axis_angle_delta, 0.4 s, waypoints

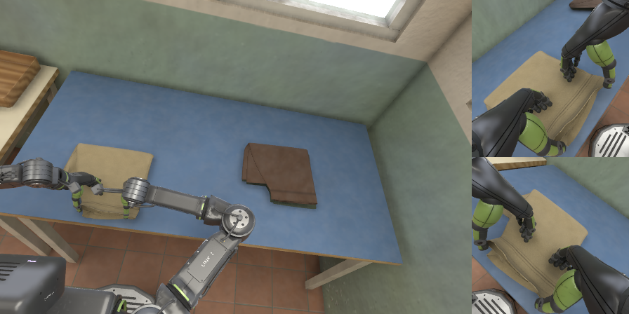R 407 -45 40, -27 14 -95, 95 22 -24, 72, tips 15 3 125, 21 91 125, 4 91 126, -13 91 122, -27 90 109. L 408 79 40, -29 -12 -95, -90 38 23, 72, tips 15 -3 125, 21 -90 126, 4 -90 125, -13 -91 122, -28 -92 108. Base. Camera 4 -277 983, 58 -11 -81, 6 -98 18

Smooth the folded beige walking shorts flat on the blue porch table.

right position: -2.1 0.1 2.2; gripper: 7.2; thumb: 0.0 0.0 0.0; index: 0.0 -0.1 0.1; middle: 0.0 0.0 0.0; ring: 0.0 0.0 0.0; little: 0.0 0.2 0.0
left position: -2.2 0.0 2.2; gripper: 7.3; thumb: 0.0 0.0 -0.1; index: 0.0 0.0 0.0; middle: 0.0 -0.1 0.1; ring: 0.0 0.0 0.0; little: 0.0 0.0 0.0
